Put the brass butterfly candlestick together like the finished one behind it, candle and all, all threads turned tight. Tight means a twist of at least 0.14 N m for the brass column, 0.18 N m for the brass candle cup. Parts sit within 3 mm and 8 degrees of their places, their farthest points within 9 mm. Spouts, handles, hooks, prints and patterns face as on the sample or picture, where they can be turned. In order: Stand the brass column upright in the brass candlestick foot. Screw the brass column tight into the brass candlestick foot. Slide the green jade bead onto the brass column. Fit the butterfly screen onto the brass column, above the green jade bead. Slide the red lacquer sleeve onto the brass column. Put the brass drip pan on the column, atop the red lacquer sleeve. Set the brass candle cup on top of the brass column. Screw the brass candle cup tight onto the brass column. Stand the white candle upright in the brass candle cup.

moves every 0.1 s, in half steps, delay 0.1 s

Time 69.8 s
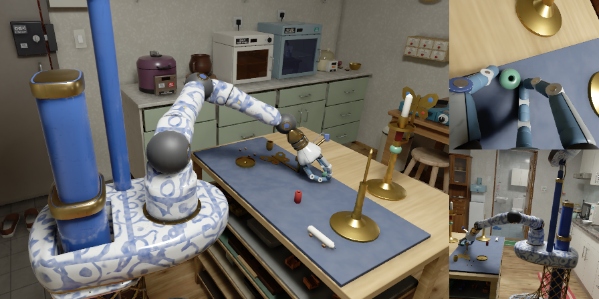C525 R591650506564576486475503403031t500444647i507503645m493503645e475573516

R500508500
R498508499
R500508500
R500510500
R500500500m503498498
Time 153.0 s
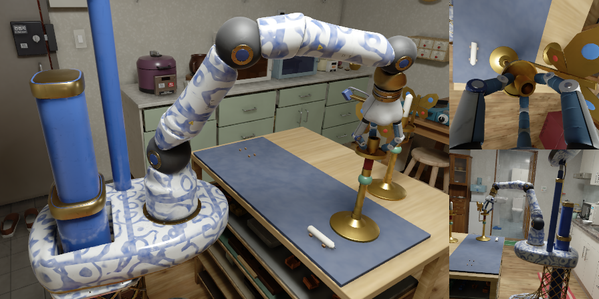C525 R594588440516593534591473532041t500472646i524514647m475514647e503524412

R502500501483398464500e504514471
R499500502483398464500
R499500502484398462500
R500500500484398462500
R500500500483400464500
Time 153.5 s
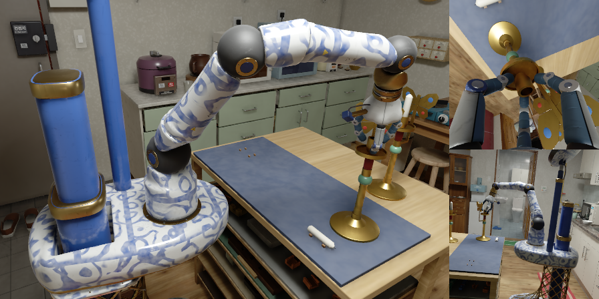C525 R594588440515593534517463592041t500472646i524514647m475514647e504527405

R500500500483398464500
R501500503484398462500e507522468
R500500500484398462500
R500500500483400464500
R500500500483398464500
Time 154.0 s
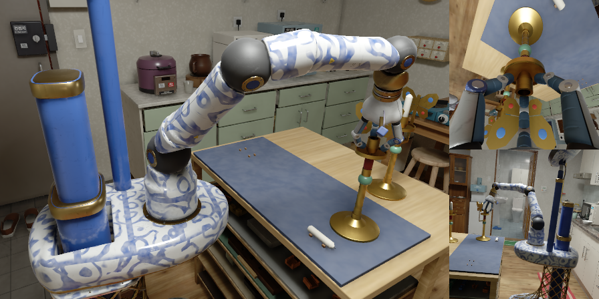C525 R594588440515593534428486568041t500472646i524514647m475514647e506532398

R499500502484398462500
R500500500483404464500
R500500500490440478500
R500500500497476492500
hold
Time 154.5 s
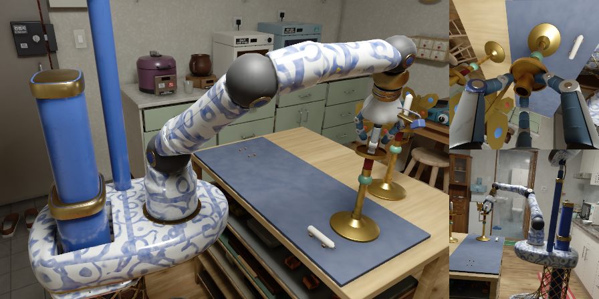C525 R595588440515593534402518495041t500472646i524514647m475514647e509538392

hold
hold
R499500502t500505500i496497500m504497500
hold
Ri496497500
R499500502501508503500t500505500i495497500m504498500
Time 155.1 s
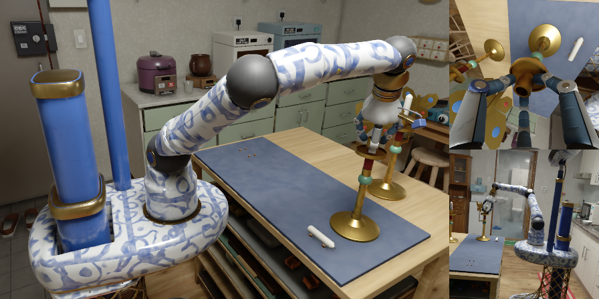C525 R594588440515593534402518493033t500476646i522512647m478512647e509538392

R499500502507540514500i499500500m504498500
R499500502512576527500t500505500m504498500
R499500502515596535500t500499500i500501499m504498500e490478522
R500498500517602536500m502499500
R499500497517602536500t500504498i493497498m503498498
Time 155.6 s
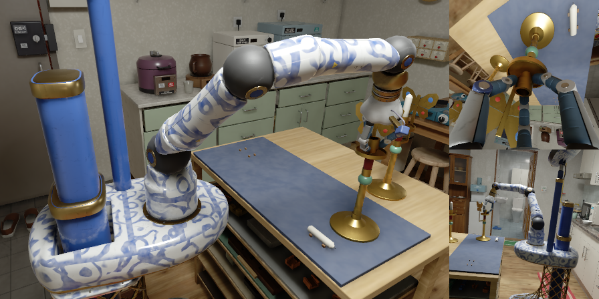C525 R594588440515593534411497546029t500478647i522512647m482511647e507534396

R498500499517602536500t500510496i490494496m507495496
R500500500516602538500t500512496i488493495m510492494
R500498500516600538500
R500498500517600536500
R497500501519602537500m509490495
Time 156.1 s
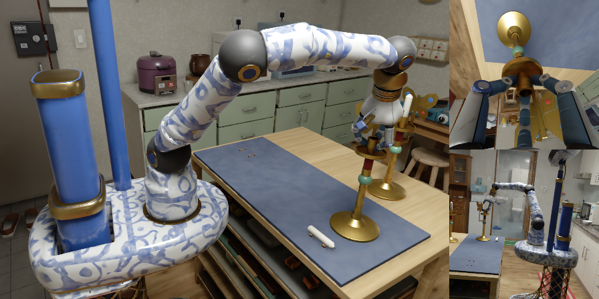C525 R595588440515593533487468594026t500479646i518510646m483512647e505529403

R497500501519602537500
R499500502519602537500e498492519
R498500504519602537500m508489494
R499500502519600537500
R501500503519600537500
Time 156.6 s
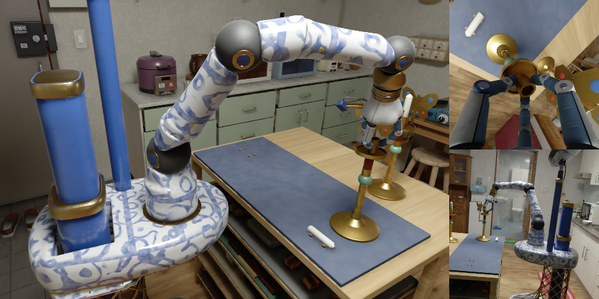C525 R594588440516593534575466558026t500479646i519510647m484511646e503525409

R499500502519602537500
R499500502519602537500i488495494m506490497
R499500502519600537500
R499500502519600537500i486496494m505491498
R499502502518602539500
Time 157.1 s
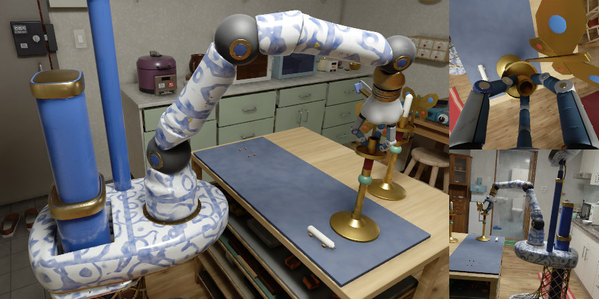C525 R594588440516593534595494470025t500479647i520509647m484510644e503523416

R500502504518600539500m504490499
R500504504519600537500
R500504504519600537500e501498507
R500506504521602538500
R501506503521602538500
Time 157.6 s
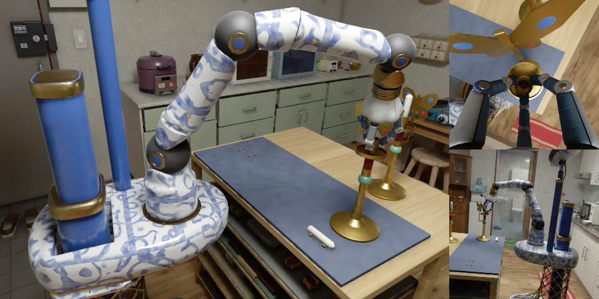C525 R594588440515593533532527409025t500478648i518510646m484510645e503522420

R500506504519602537500i490497496m505491498
R500504504519600537500
R498504504519600537500i493497497m508493496
R499504502519600537500
R499504502519602537500i494497499
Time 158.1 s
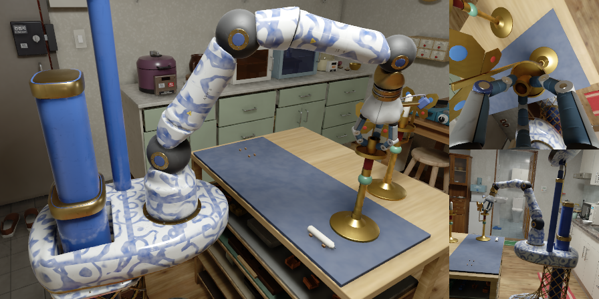C525 R594588440515593533440536428025t500478648i516509644m481508647e503521424

R501504503519602537500
R501504503517594536500
R501504503512560523500t500512494m510493495
R501506503507524510500
hold
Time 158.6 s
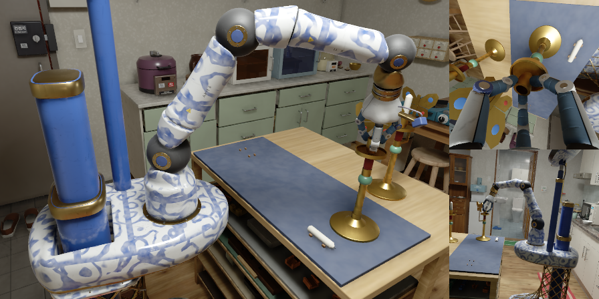C525 R594588440516593533402519492025t500480647i517509644m480508647e503521428

hold
R500500500500500500500t500510496i494496499m512492494
hold
hold
hold
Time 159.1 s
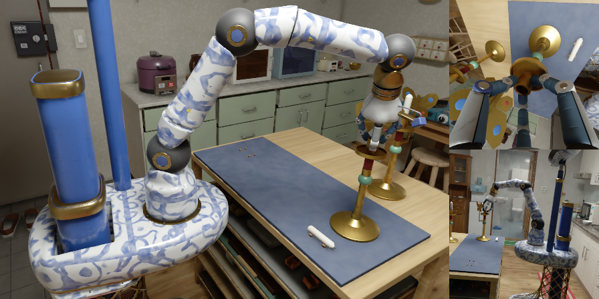C525 R594588440516593533402519493025t500479647i517510644m480508647e503521428

Rt500509496i495497499m510494495
Rt500504499i498499500m504497498
Rt500499500i501500500m499500500
Rt500499500i501501500m499501500
Rt500498500i502501500m499501500
Rt500498499i502501500m498501499
Rt500495499i504502500m496503499
Rt500495499i507504501m496504499
Rt500496500i506503502
Ri503502502m499503500
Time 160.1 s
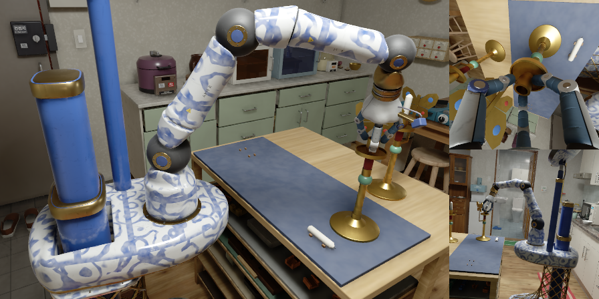C525 R594588440516593533402519493036t500473646i522512645m476511647e503521428

R500500500500498500500
R501502503496466489500
R501504503490426474500
R499504502485404465500
R498502499482400461500
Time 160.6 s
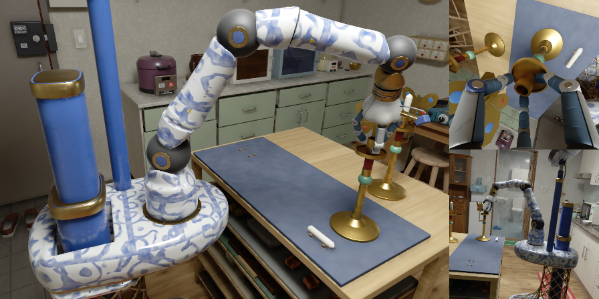C525 R594588440515593534409527469041t500472646i525514647m475514647e504521427

R500500500482400461500
R500500500482398461500
R500500500483398464500
R500500500483398464500
R500500500484400462500e498502479
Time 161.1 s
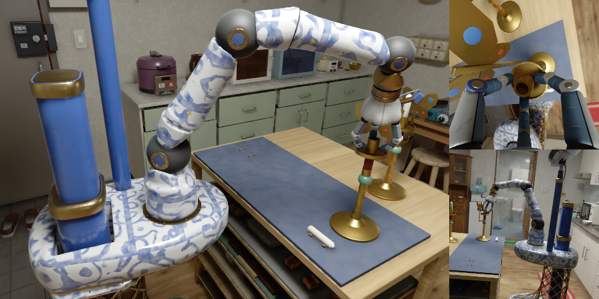C525 R594588440515593534481537409041t500472646i525514647m475514647e503521424

R500500500482398461500
R500498500482398461500
R500500500483398464500
R500500500483398464500
R500500500483398464500
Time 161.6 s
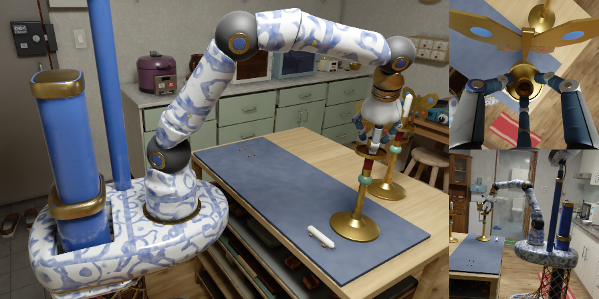C525 R594588440515593534570514430041t500472646i525514647m475514647e503522420

R500500500484398462500e500506476
R500500500484400462500
R499500497484400462500
R500500500481398463500
R500500500481398463500
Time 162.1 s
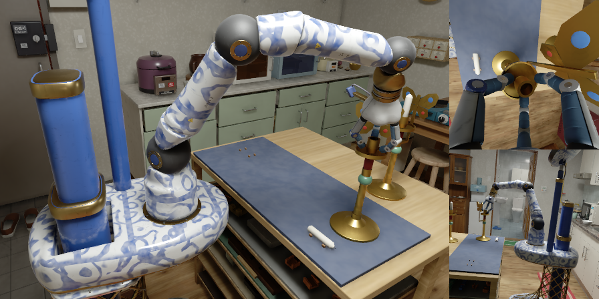C525 R594588440516593534597479513041t500472646i525514647m475514647e503523414

R500500500483398464500
R500500500483398464500e504512471
R500500500484396462500
R500500500484398462500
R499500502483398464500
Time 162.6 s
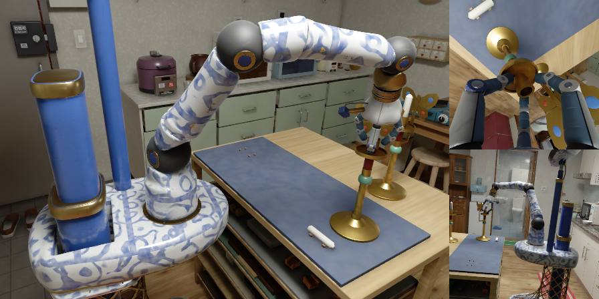C525 R594588440515593534536463585041t500472646i525514647m475514647e504525408

R499500502483400464500
R500500500483400464500
R500500500484398462500
R500500500484398462500e506522467
R500500500484398462500
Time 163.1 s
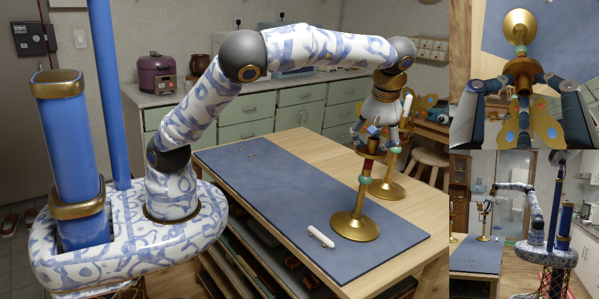C525 R594588440515593534444480580041t500472646i525514647m475514647e505529402

R500498500482398461500
R500500500483400464500
R500500500483402464500
R500500500489432475500
R500500500496470489500
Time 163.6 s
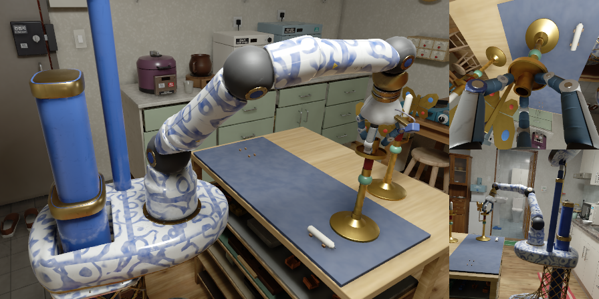C525 R594588440515593534401515504041t500472646i525514647m475514647e507535395

hold
R500500500500500500500
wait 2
R500498500t500501500i499499500m502499500
Rt500504500i496497500m504498500
R498498499m505497500
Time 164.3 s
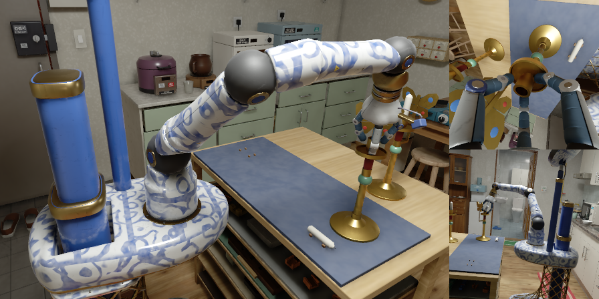C525 R594588440515593534402519491040t500472646i524514647m476514647e508536394

R498500499501506503500t500504500i496497500m505497500
R500500500507540514500t500504500i495498500m505497500
R499500502514578528500t500504500i495498500m505497500
R499498502517600536500t500504500i499500500m505497500
R500498500516604538500t500501500i497499499m502499499
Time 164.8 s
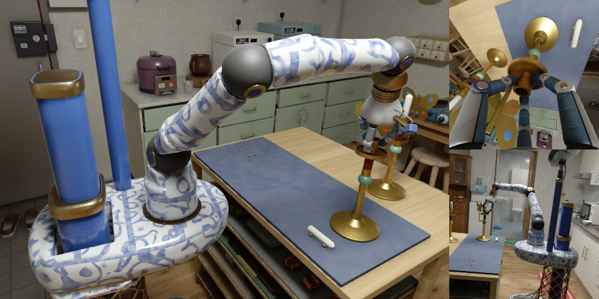C525 R594588440515593535404506527028t500477647i520511647m482511647e507534396

R500500500516604538500t500504498i493497497m505496497e495482526
R500500500516604538500t500507496i488494494m509493494
R498500499518604539500t500509496i488493494m510491494
R498500499518602539500i490494495
R498500499519602537500
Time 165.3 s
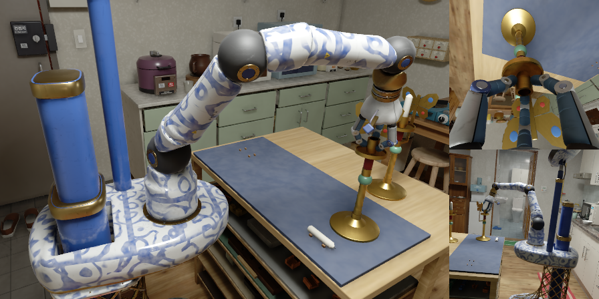C525 R594588440515593534468472591026t500479646i518510646m483511647e505529403

R498500499518604539500
R499500502518604539500
R499500502518602539500
R499502502519602537500
R499502502519602537500
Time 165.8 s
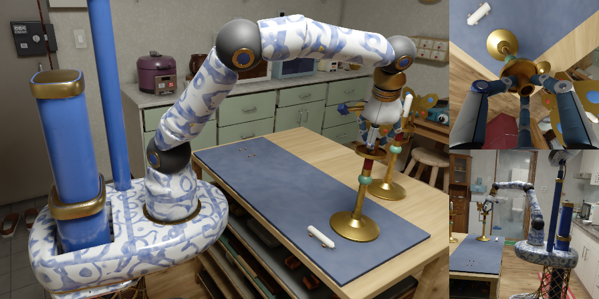C525 R594588440515593534561464570025t500479645i519510647m483511646e503525410

R497500501519602537500i489494495m509490495
R499500502518602539500
R499500502518604539500i487495494m507490496e501496513
R499500502519602537500
R497500503519602537500m505491497
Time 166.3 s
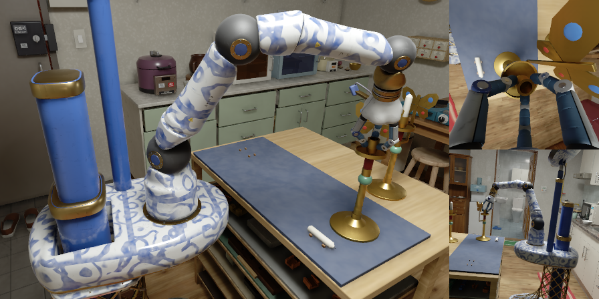C525 R594588440516593533598489486025t500479646i520509647m485510645e503523416

R498502504521602538500i486497494
R498502504520604539500
R498502504520604539500
R500504504519602537500
R500504504519602537500m505491498
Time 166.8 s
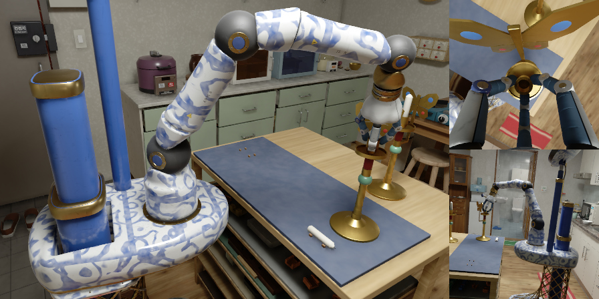C525 R594588439515593533545523414025t500478647i519509646m484510644e503521421

R500504504521602538500
R500504504521602538500i490497496m505491498
R499504502520604539500
R498502504520602539500i493496498m507492497
R500502504519602537500e502500505
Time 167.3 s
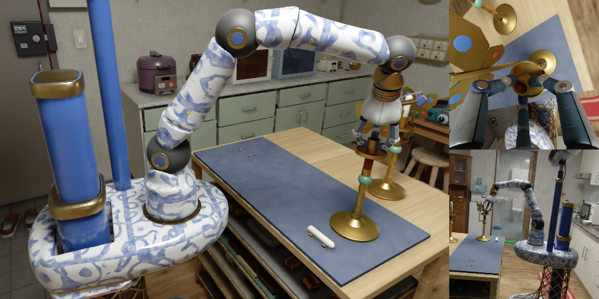C525 R594588440515593534451537421025t500477647i516509644m482508646e503521425

R500502504518602539500t500511496i494496499m509493496
R501504503518602539500
R501504503519596537500
R500504504512562523500t500510495m511493494
R501506503505524509500
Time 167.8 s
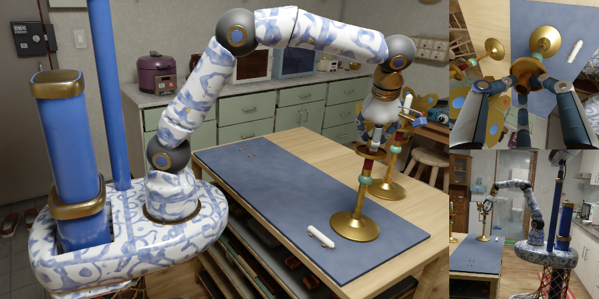C525 R594588440516593534402518495025t500478647i517508645m481508648e503521428

R501506503
hold
R500500500500500500500
hold
hold
hold
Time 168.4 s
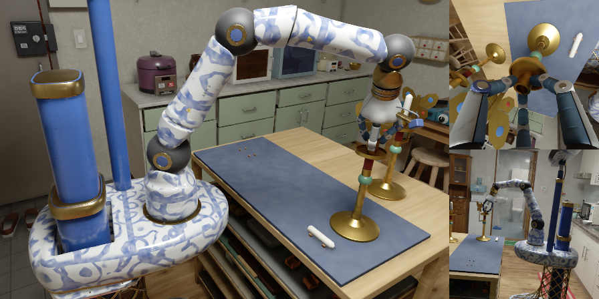C525 R594588440516593533401517501025t500479646i517509645m481508648e503520429

Rt500508497i495497499m510494494
Rt500503499i498499500m504497498
Rt500499500i501500500m499500500
Rt500499500m499501500
Rt500498500i502501500m499501500
Rt500498500i502501500m498501500
Rt500496499i504502500m496503499
Rt500496500i505504501m495504499
Rm497504499
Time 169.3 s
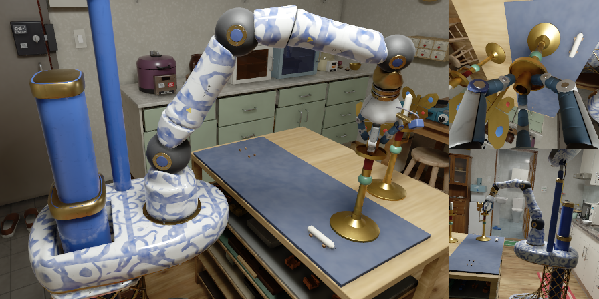C525 R594588440516593533401517501034t500474646i521511645m477511647e503520428

hold
R500500500500496500500
R502502501496466489500
R501504503490426474500
R499504502485404465500i501501500
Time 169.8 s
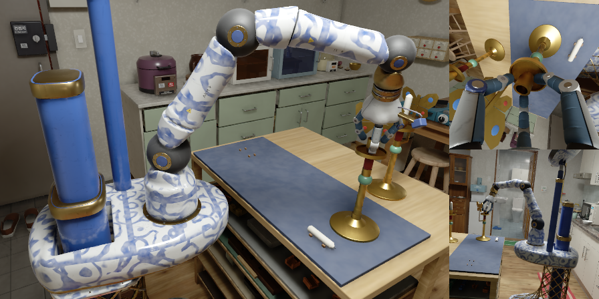C525 R594588440515593534404522484040t500472646i524514646m475514647e503521428

R499502502484400462500m501500500
R500500500482398461500
R500500500482398461500
R500500500482396461500
R501500498482396461500
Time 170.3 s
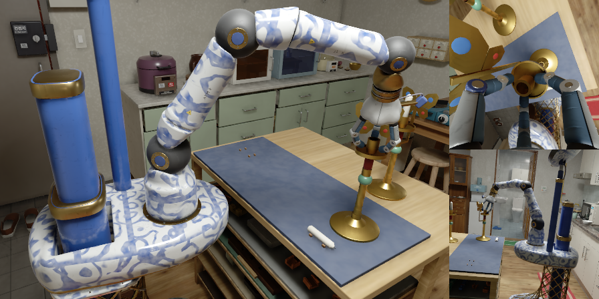C525 R594589440515593534465537414041t500472646i525514646m476514647e503521425

R501500498483398464500e501504478
R500500500483398464500
R500500500484398462500
R499498502482398461500
R498498499482398461500
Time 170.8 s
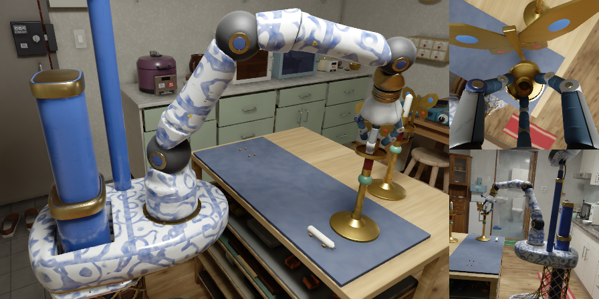C525 R594589440515593534559519421040t500472646i525514646m476514647e503522421

R500500500483398464500
R500500500483396464500
R500500500484396462500e502508477
R500500500484398462500
R500500500484400462500
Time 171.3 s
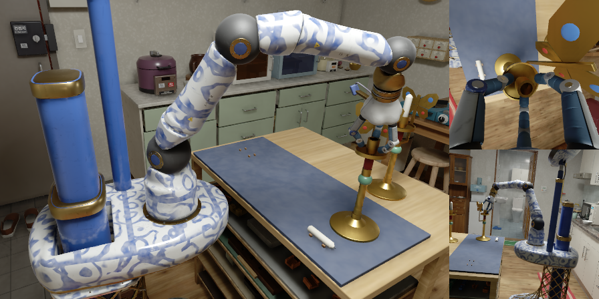C525 R594589440515593534599484500040t500472646i525514646m476514647e503523416

R500500500482398461500
R500500500481396463500
R500500500481396463500e504510471
R500500500483398464500
R498500499484398462500
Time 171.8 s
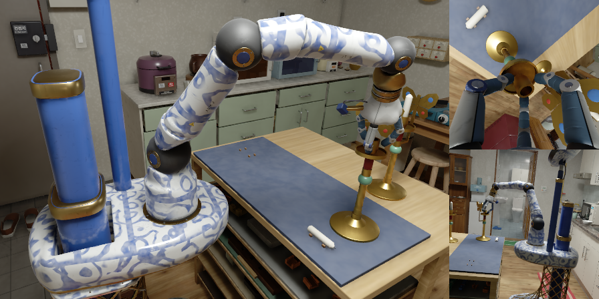C525 R594589440515593534549463579040t500472646i525514646m476514647e503525411

R500500500484398462500
R500500500482398461500
R500500500483398464500
R499500502483398464500
R500500500483398464500
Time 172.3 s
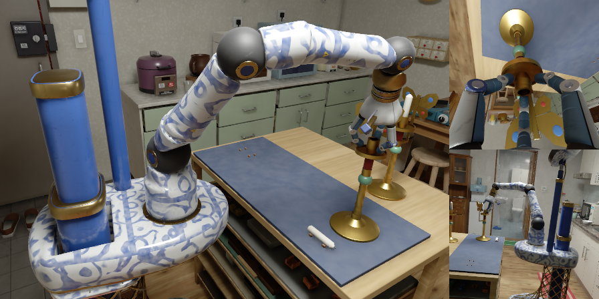C525 R594589440515593534447478582040t500472646i525514646m476514647e505529403

R500500500482398461500e507524468
R500500500484398462500
R500500500483398464500
R500500500483402464500
R500500500490430474500
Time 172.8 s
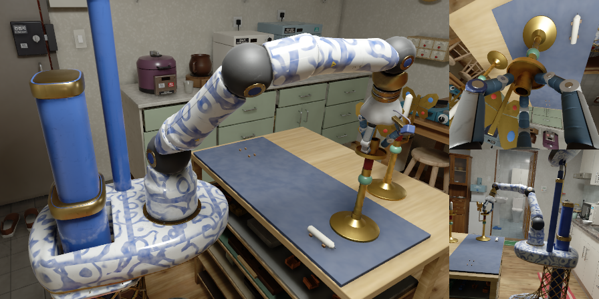C525 R594588440515593534402510516040t500472646i525514646m476514647e507534396

R500500500496468489500
R500500500
hold
hold
Rt500504500i497498500m504498500
hold
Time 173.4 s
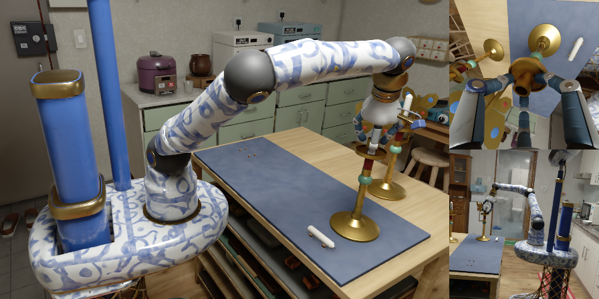C525 R594589440515593534402518493040t500472646i525514646m476514647e508536394

Rt500504500i497498500m504497500
Rt500504500i497498500m504497500
R502500501t500504500i497498500m504497500
Rt500504500i497498500m505498500
R500500500t500499500i501500500m505498500
